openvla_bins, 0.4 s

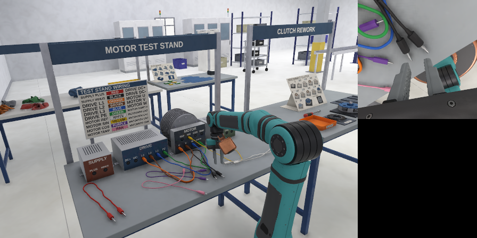R 208 222 1277, 7 99 10, 100 -8 4, 23. Base. Camera 735, -5 -94 -33

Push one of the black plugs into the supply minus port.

115 133 135 108 123 124 53 128 128 128
